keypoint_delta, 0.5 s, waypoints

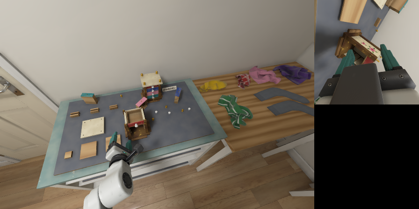R -163 547 210, -21 51 84, -69 -68 24, 68. Base. Camera 681, 0 80 60, 100 0 0

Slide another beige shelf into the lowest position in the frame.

R423502492454553431556512522 B500500500
